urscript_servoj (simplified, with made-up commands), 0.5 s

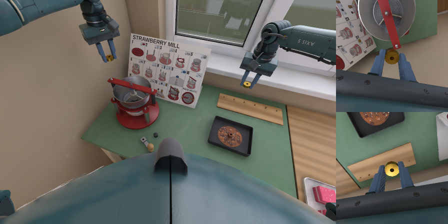R joints 91 40 -106 62 -82 77 -130, 580 -327 203, -1 -1 -100, 48 88 -1, 27. L joints 99 25 -105 52 103 -87 64, 616 236 301, 0 1 -100, -63 78 1, 29. Torso joints 483. Base. Head 1 53. Camera 105 3 623, 61 1 -80, 1 -100 0
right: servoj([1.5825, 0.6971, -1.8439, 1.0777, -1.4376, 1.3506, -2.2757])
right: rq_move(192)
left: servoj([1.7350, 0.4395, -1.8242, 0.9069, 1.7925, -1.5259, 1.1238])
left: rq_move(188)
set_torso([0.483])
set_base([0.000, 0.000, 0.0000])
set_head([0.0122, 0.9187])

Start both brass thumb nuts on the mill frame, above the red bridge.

right: servoj([1.5839, 0.6964, -1.8452, 1.0790, -1.4394, 1.3513, -2.2721])
right: rq_move(207)
left: servoj([1.7337, 0.4396, -1.8232, 0.9046, 1.7936, -1.5256, 1.1201])
left: rq_move(213)
set_base([0.005, 0.011, 0.0321])
set_head([0.0123, 0.9173])
